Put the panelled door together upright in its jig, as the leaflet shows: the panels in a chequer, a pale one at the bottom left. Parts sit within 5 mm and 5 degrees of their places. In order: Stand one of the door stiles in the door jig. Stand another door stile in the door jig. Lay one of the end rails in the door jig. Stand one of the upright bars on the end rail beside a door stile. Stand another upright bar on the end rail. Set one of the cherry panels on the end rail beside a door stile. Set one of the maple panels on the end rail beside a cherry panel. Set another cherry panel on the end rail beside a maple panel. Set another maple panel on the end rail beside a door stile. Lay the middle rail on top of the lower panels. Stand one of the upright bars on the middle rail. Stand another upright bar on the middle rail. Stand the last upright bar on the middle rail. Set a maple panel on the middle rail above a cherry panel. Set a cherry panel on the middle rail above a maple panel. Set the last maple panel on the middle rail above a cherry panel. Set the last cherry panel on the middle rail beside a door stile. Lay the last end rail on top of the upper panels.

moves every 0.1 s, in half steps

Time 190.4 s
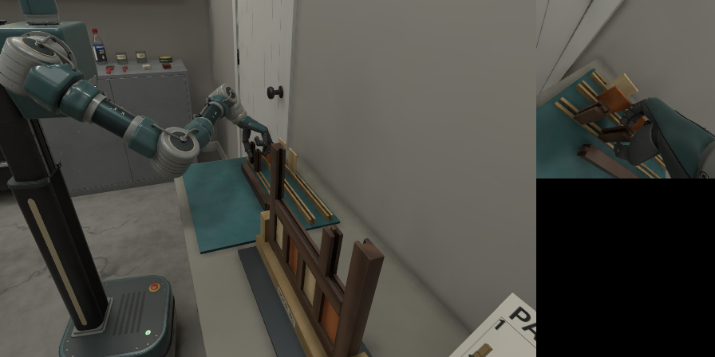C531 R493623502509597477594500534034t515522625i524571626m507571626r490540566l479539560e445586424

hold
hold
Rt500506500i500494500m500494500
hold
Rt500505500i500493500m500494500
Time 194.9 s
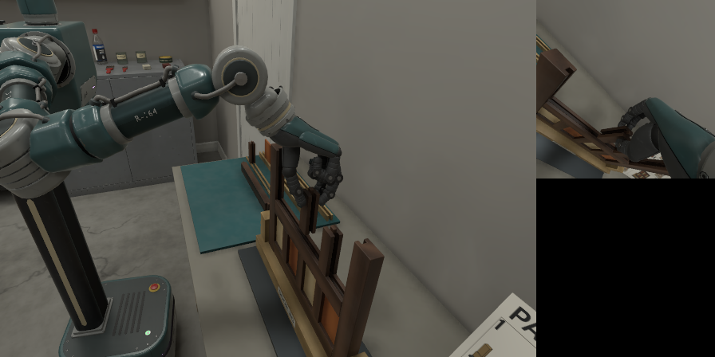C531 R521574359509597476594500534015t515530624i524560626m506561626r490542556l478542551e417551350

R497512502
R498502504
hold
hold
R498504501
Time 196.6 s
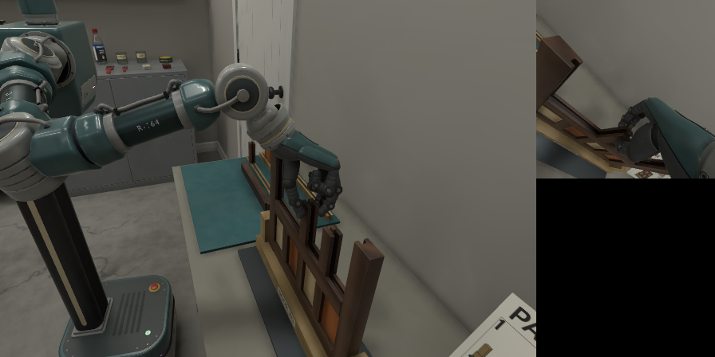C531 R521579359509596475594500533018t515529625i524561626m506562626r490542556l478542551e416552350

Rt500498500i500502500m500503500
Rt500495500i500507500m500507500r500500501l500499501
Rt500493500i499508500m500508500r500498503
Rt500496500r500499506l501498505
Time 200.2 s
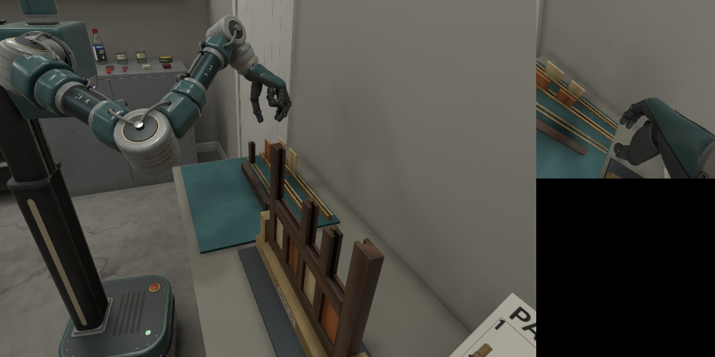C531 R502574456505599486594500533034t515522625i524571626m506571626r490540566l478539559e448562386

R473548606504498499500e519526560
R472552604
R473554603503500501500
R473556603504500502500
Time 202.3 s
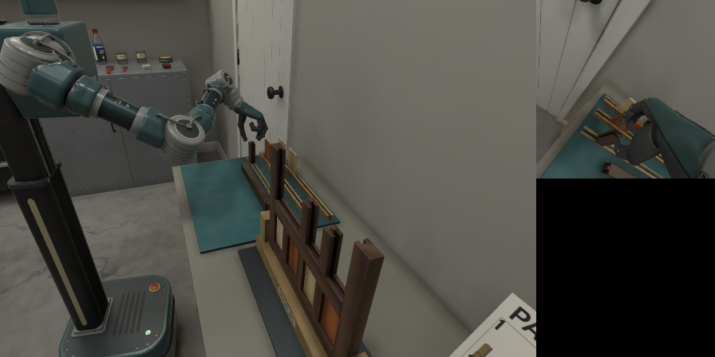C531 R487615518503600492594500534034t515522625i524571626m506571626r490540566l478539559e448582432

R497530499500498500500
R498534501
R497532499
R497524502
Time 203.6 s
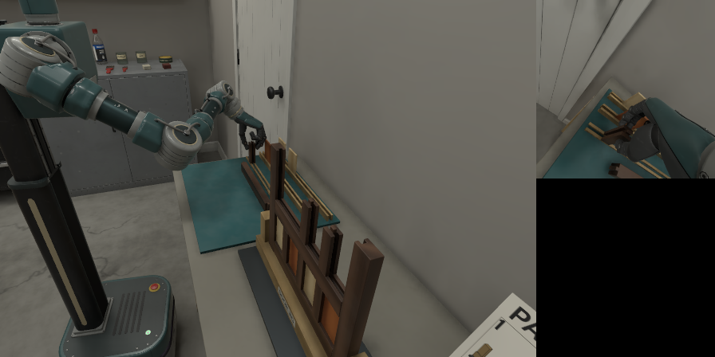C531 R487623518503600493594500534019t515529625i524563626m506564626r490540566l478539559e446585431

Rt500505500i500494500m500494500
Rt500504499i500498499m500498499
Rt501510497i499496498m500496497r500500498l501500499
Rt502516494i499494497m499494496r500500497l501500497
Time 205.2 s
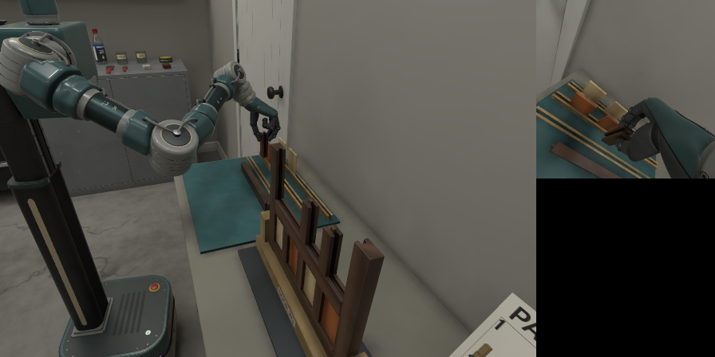C531 R499602490503600493594499534015t515531624i523561626m506561625r490541557l478541552e450575406

R539444401r499501499l500501499
R538446399
R538448399
R538450399
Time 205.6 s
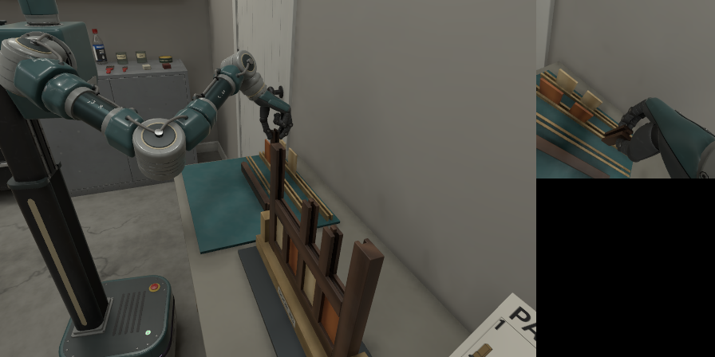C531 R507592470503600492594500535015t515531624i523561626m506561625r490542556l478542551e448569392

R537450398500502500500
R533450395
R529454393e477468441
R526456393e476466444
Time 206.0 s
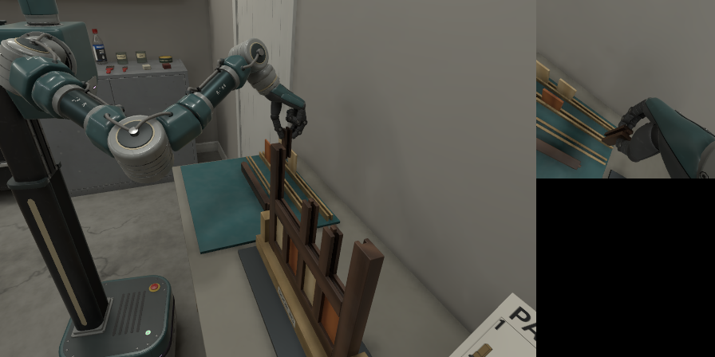C531 R516581446503600492594500534015t515531624i523561626m506561625r490542556l478542551e444563380

R526458393
R525458391
R521460389
R518462388
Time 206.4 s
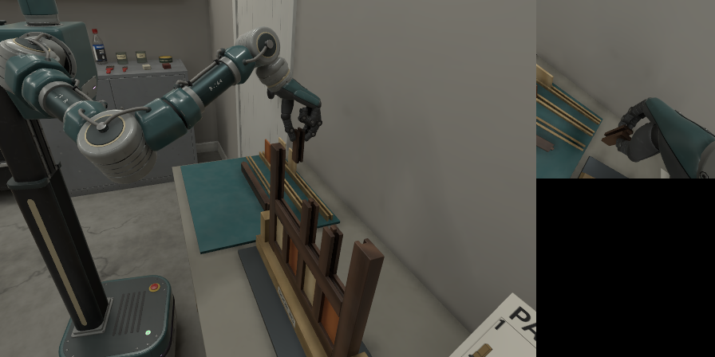C531 R521574427503600492594500534015t515531624i523561626m506561625r490542556l478542551e439557370

R515466388
R507472386
R496478384
R480490385
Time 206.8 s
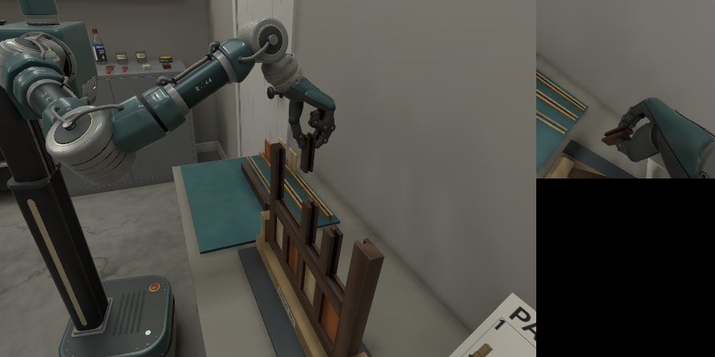C531 R524568401503600492594500534015t515531624i523561626m506561625r490542556l478542551e433553362

R462500388
R453514399e430484444
R454522415e429482449
R465528442
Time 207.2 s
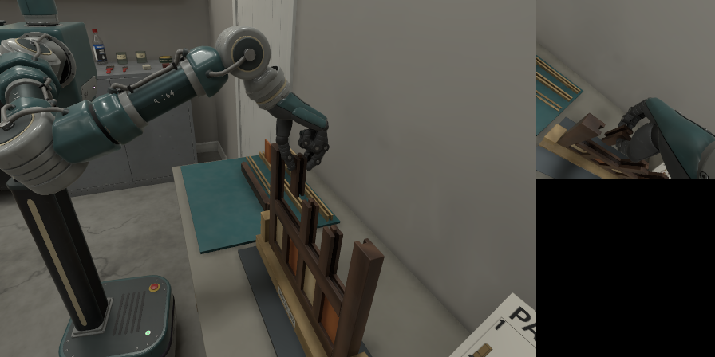C531 R517570380503600492594500534015t515531624i523561626m506561625r490542556l478542551e419550351

R481530472
R494526495t500515496r500501499
hold
hold
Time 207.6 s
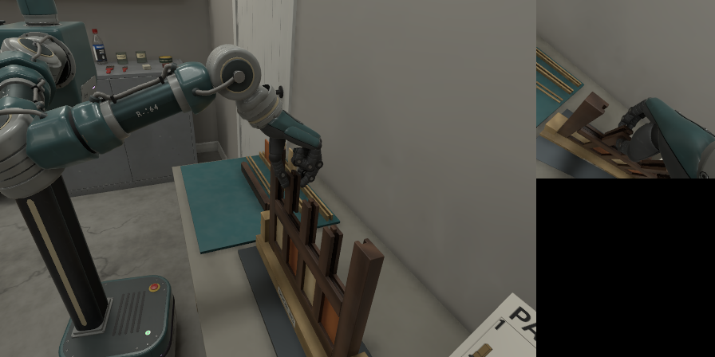C531 R515575376503600492594500534015t514531624i523561626m506561625r490543556l478542551e415550349

hold
hold
R497498502
hold
R497504502
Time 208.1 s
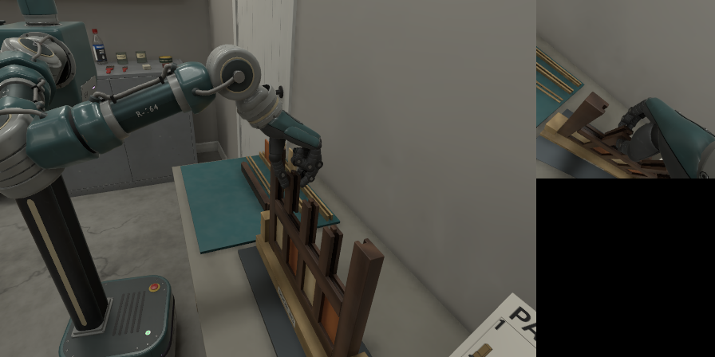C531 R515575376503600492594500534015t514531624i523561626m506561625r490543556l478542551e415550349

R497508502503502501500
R498514501504504499500
R498514501
R497514502
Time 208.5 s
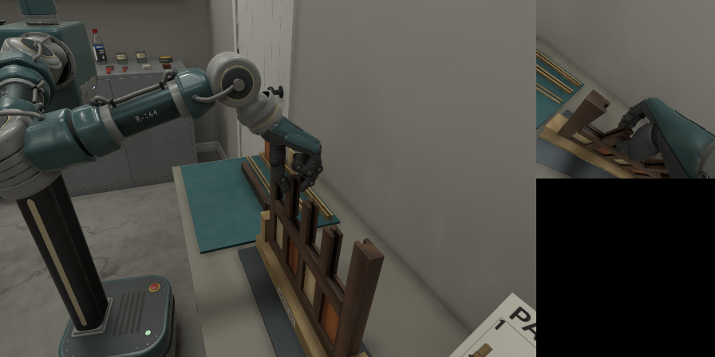C531 R515578376503600494595499532015t514531624i523561626m506561625r490543556l478542551e414550348

R497508502
R498504504
hold
hold
hold
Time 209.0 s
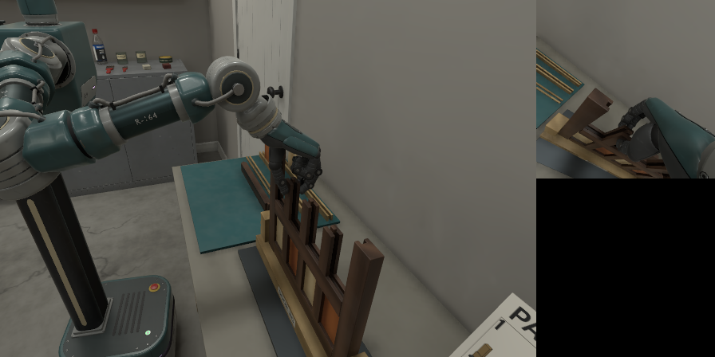C531 R515579376503600494595499532016t514530624i524561626m506561625r490543556l478542551e414550348

Rt501508498i500496499m500497499
Rt499500500i500499500m500499500
Rt500499500i500501500m500501500
Rt500499500i500502500m500502500
Rt500499500i500503500m500503500
Rt500498500i500503500m500503500
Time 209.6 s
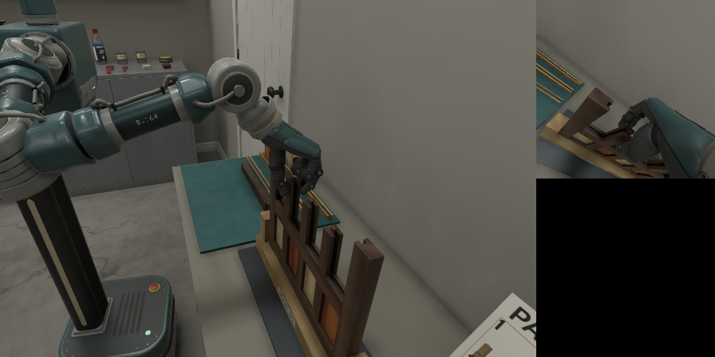C531 R515580376503600494595499532020t513528625i524563626m506564626r490543556l478542551e414551348

Rt501493500i500508500m500507500r500499504l500499503
Rt501494500r500499503
Rr500498507l501498506
Rt501499500m500502500r500499504l500499503
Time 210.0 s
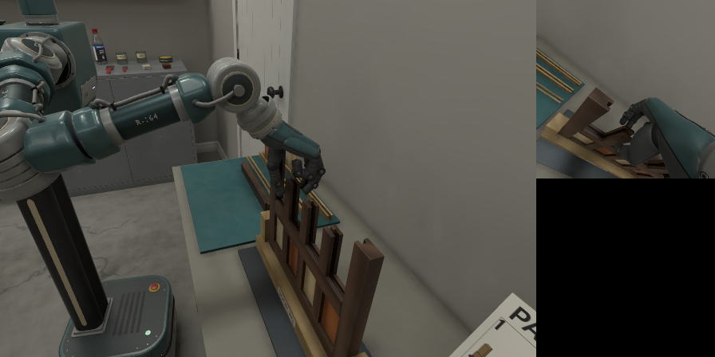C531 R515579376503600494595499532033t514522625i524571626m506570626r490541561l478540556e414550348

Rl500500503
Rr500500502l500500502
hold
Rr500500502
Rr500500502l501500501
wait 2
R498486501l500499501
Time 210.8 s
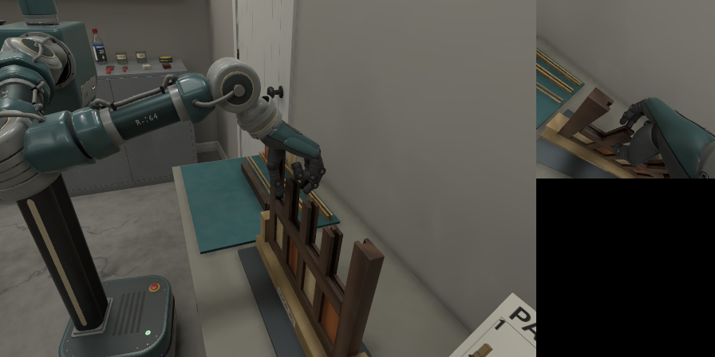C531 R515579376503600494595499532034t515522625i524571626m506571626r490541565l479540559e414550348

R497470502
R502444511497500499500
R509430523494500499500
R525434548487500495500
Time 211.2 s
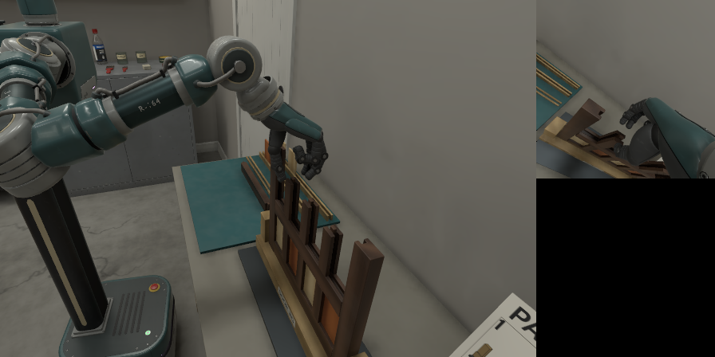C531 R515572377503600493595499532034t515522625i524571626m506571626r490541566l478539560e418550350

R538452573478500493500
R544470596477498494500
R540484608479498495500
R527500615484500494500
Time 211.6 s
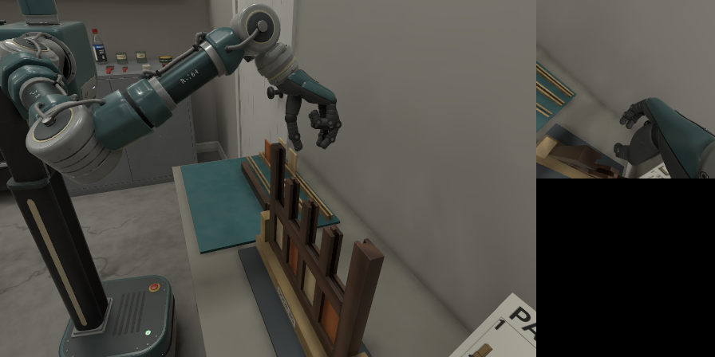C531 R524563394507597479594500533034t515522625i524571626m506571626r490541566l478539560e432551361

R517514617489500495500
R508524615
R505530613496500498500e542512554
R502534613
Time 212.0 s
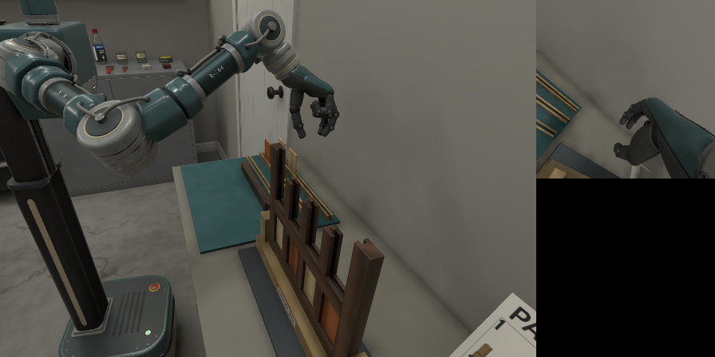C531 R527567417510596474595499533034t515522625i524571626m506571626r490541566l478539560e442554373

R500536614496500498500
R497540613496498498500
R496542612494498499500
R495544610494500499500
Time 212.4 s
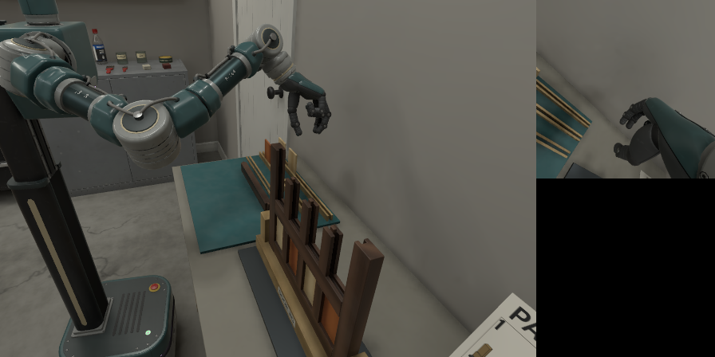C531 R527575439511595471594499533034t515522625i524571626m506571626r490541566l478539560e449558385

R495546610493500497500
R495550610492500496500
R494550608491498497500e522512579
R492552605491498497500
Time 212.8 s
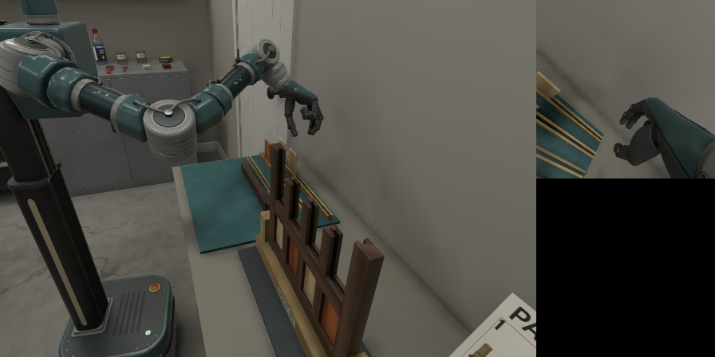C531 R526585460512593466594500533034t515522625i524571626m506571626r490541566l478539560e454562401

R491552603489500495500
R489558604491500497500
R490558606489500495500
R489558604489498495500
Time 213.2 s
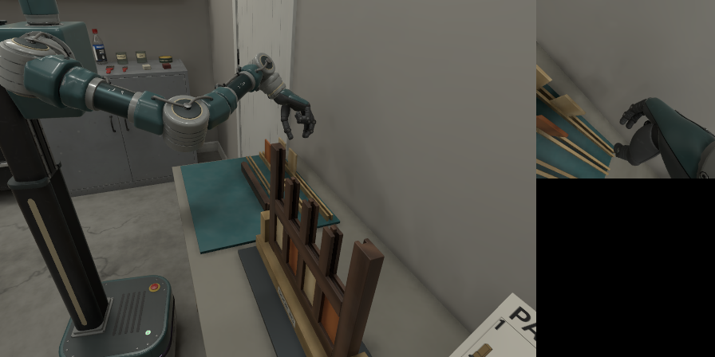C531 R525596481514590460594500533034t515522625i524571626m506571626r490541566l478539560e456565419

R488558600489498495500
R490558584491498497500
R491558564493500497500
R495548535
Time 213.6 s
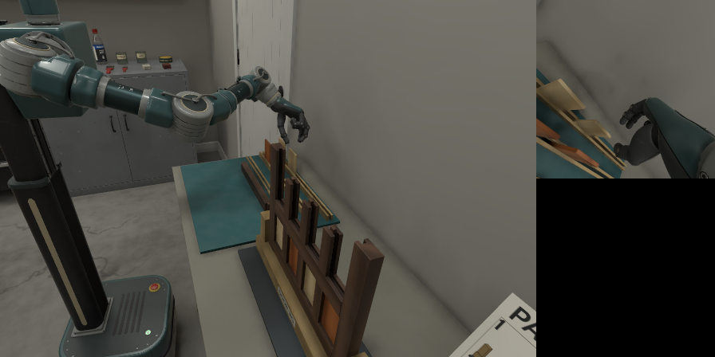C531 R523608498517587454594500534034t515522625i524571626m506571626r490541566l478539560e454568437

R496534512
R498518501e498500501
hold
hold
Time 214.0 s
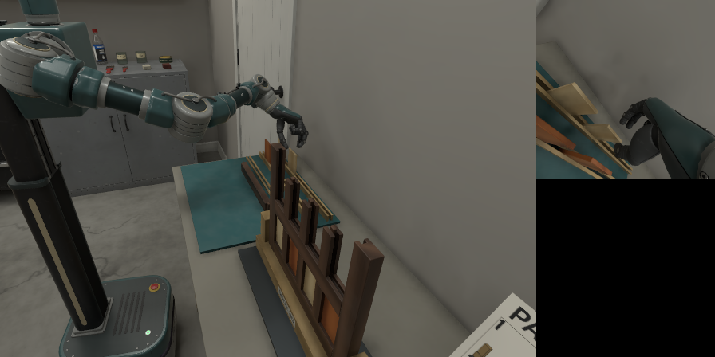C531 R523613500517587454594500534034t515522625i524571626m506571626r490541566l478539560e453569439

hold
R496508501t500504500i500496500m500497500
R496520501t500506500i500494500m500494500
R496532501t500506500
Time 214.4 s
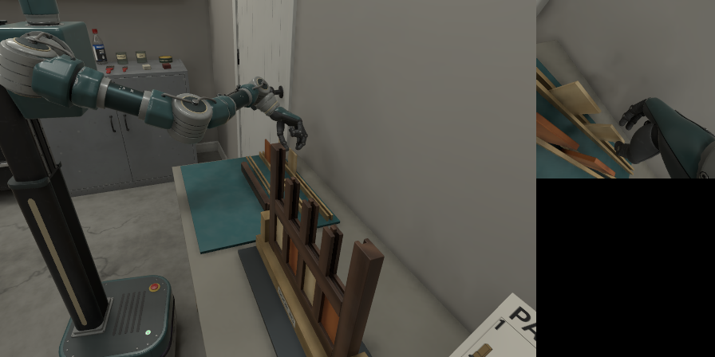C531 R523616499517587454594500534025t515526625i524566626m506567626r490541566l478539560e453570439

R497534502t500504499i500497499m500498499
R497530499t501508498i499495499m500496499r500500499l501500498
R498522501t500501500i500499500m500499500r500500501l501500500
R497512499i500501500r500500501
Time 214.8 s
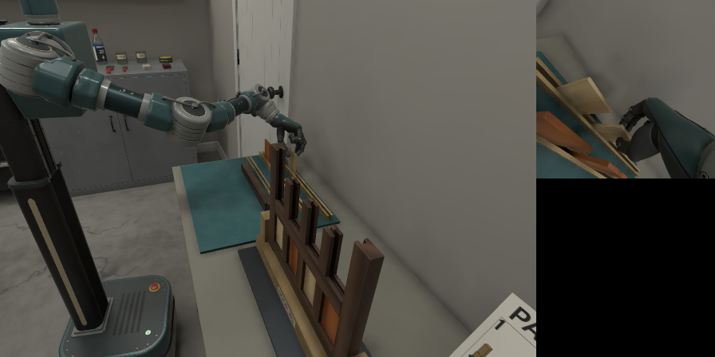C531 R523621500517587454594500534017t515531624i523563625m506564625r490540566l479539559e451572440

R497506502l500500501
hold
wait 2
Rt500505500i500496500m500495500
hold
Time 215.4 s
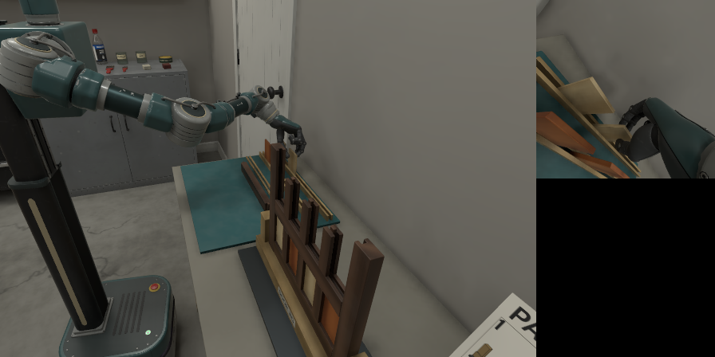C531 R523622500517587454594500534018t515531624i524564625m506563625r490540566l479539560e451573440

Rt500505500i500496500m500495500
Rt500505500i500496500m500495500
Rt500505500i500496500m500495500
Rt500505500i500496500m500495500
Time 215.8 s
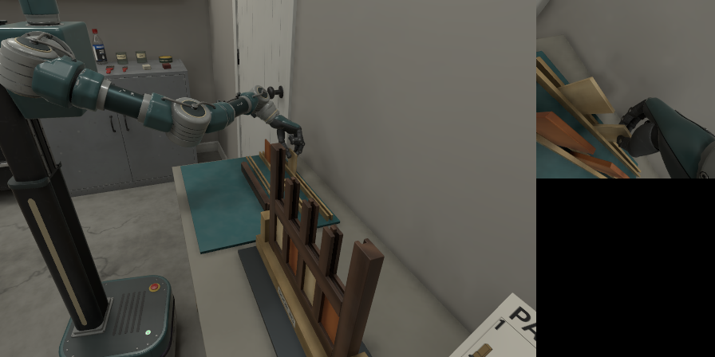C531 R523622500517587454594500534005t515537625i524558625m506557626r490540566l479539560e451573440

Rt500501500i500496500
Rt500500499i500495500m500500499
Rt500502499i500498500m500498499
Rt500509497m500496498r500500499l500500499
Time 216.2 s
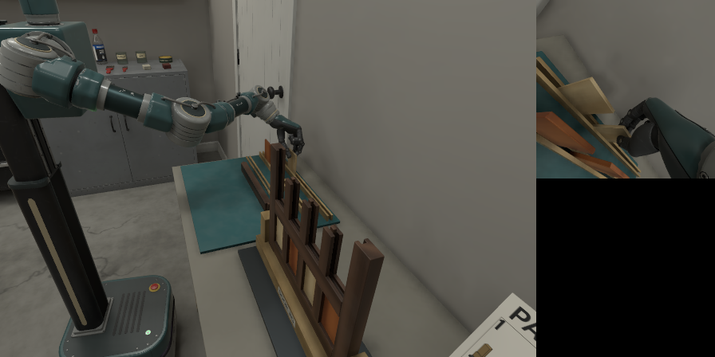C531 R523622500517587454594500534004t515536625i524555626m506555625r490540566l479539560e451573440

Rt501514496i499498498m500494498r500500497l501500497
Rt501517495i499495498m499493497
R497492499t501515495i499494497r500500497l501501497
R497480499m499492496r500500497l501500497
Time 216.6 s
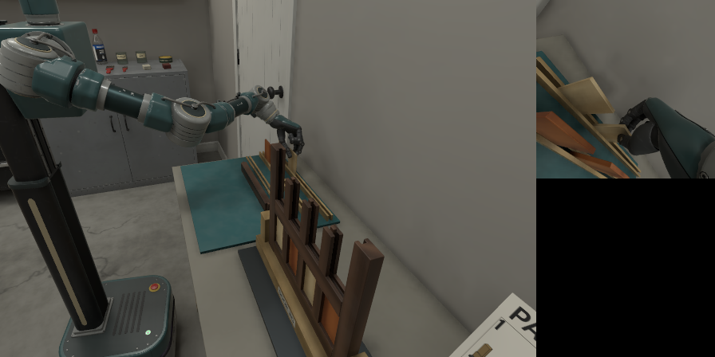C531 R523622500517587454594500534001t515539624i524556625m506555626r490540563l479539557e451573440

R498460494l500500498
R499442484i498494498r500500497l500500498
R502432460
R503434433r500501497l500501498
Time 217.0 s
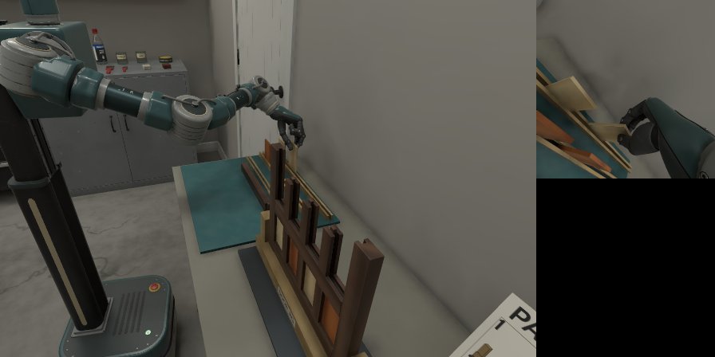C531 R523612496517587454594499534001t515539624i524556625m506555626r490540560l479539554e453570435

R504440410e513482413
R504442400e509480407
R503440398r500501498l500501498e506478409
R502440400e501476412
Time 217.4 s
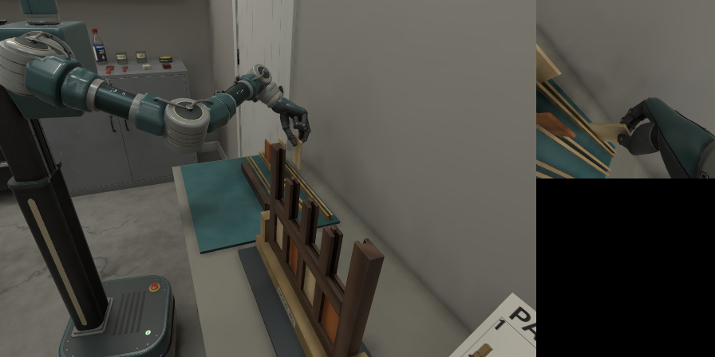C531 R525600477517587454594499534001t515539624i523556625m506555626r490541557l478541552e455566417

R503442401
R504442400r499501499l500501500
R503444398
R504444396
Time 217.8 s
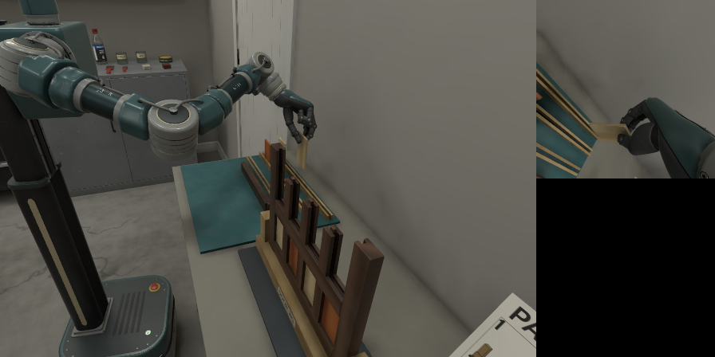C531 R526589456517587454594499534001t515539624i523556625m506555626r490542556l478542551e453562399

R504446396
R504446396
R502448397
R502450397e471470433
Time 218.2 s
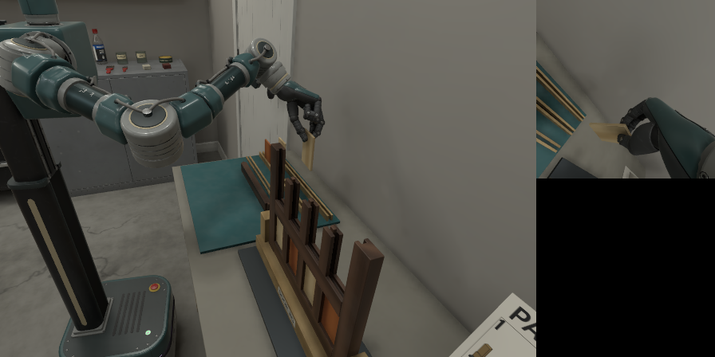C531 R527578435517587454594499534001t515539624i523556625m506555626r490542556l478542551e449557385

R504450396t501513496m500491496r500501500
R503450394
R502454392
R502454392
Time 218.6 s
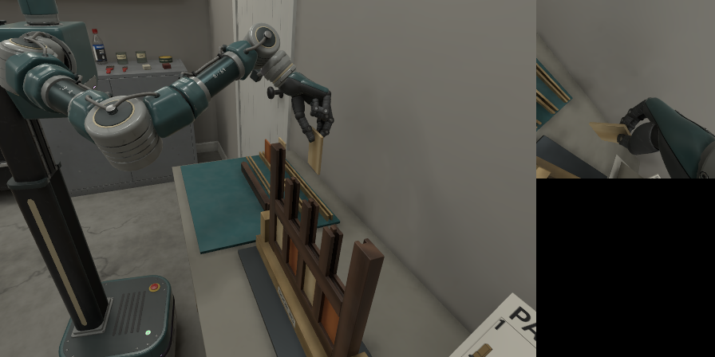C531 R529569413517587453594500534001t515539625i523556625m507554626r490543556l478542551e442552372

R502456392
R502458392
R499460392
R498462390
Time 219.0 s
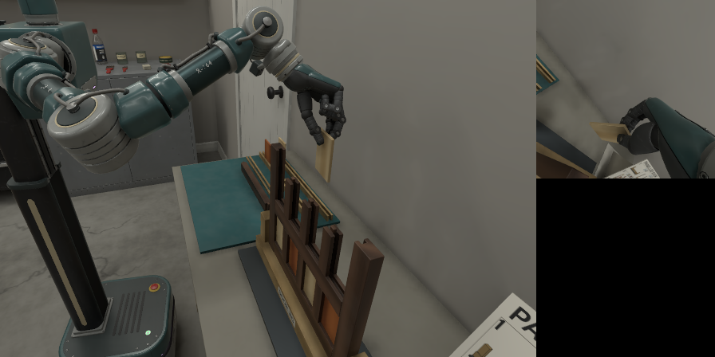C531 R530562394517587453594500534001t515539625i523556625m507554626r490543556l478542551e435548363

R495464390e466474465
R494466388
R492468389
R492472389
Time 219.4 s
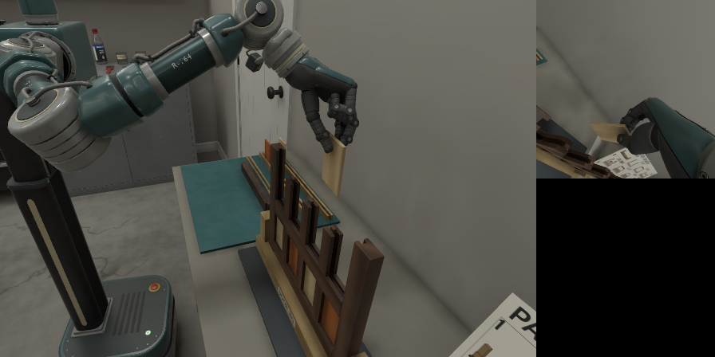C531 R530555371517587453594500534001t515539625i523556625m507554626r490543556l478542551e428544357

R492472389
R491472387
R492478396
R492488411
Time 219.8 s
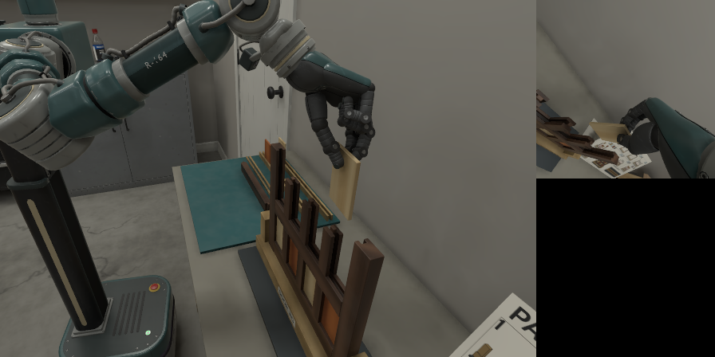C531 R529549346517587453594500534001t515539625i523556625m507554626r490543556l478542551e425541354

R494502438
R496516469
R497520492
R497510502
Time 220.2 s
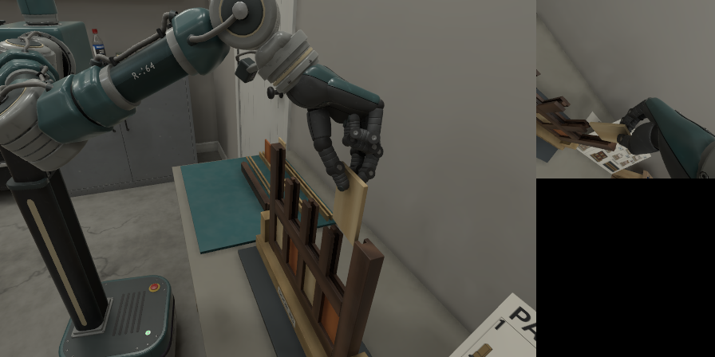C531 R529551337517587453594500534001t515539625i523556625m507554626r490543556l478542551e424542353

hold
hold
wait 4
R495498503
hold
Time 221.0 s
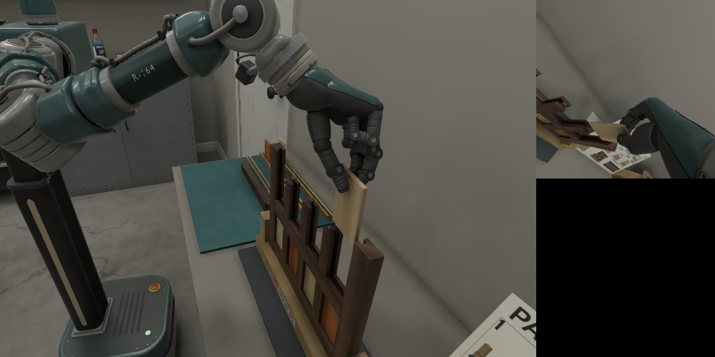C531 R529552337517587453594500534001t515539625i523556625m507554626r490543556l478542551e424542353

hold
hold
R497498502498498501500
R497500502496496501500
R497500502496494501500
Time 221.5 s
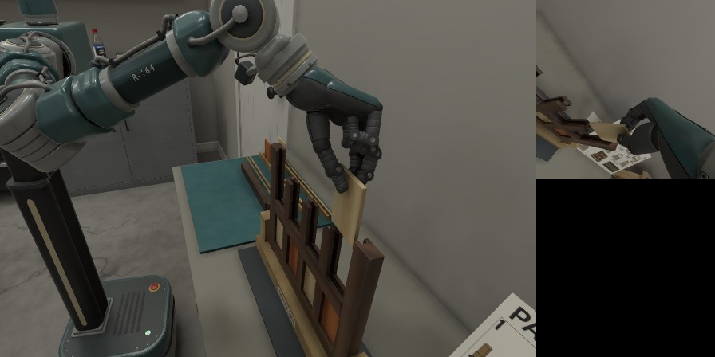C531 R529552337517586453594501535001t515539625i523556625m507554626r490543556l478542551e423542353

R496502501496494501500
R497500499494494502500
R499502498494494502500
R501500494498494501500
